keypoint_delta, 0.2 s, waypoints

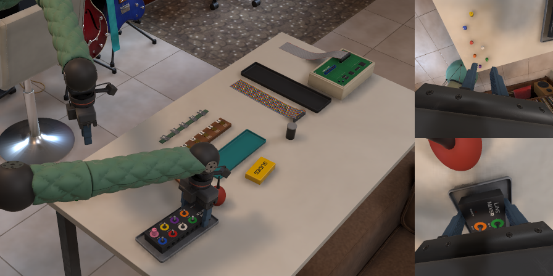R 41 1345 1244, -7 99 -8, 71 -1 -70, 74. L -272 1157 1352, 1 100 0, 34 -1 -94, 28. Camera 2228, 4 65 76, 100 -6 0

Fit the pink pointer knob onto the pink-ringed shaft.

R501502499506500496492502509 L499500501501499499501500499
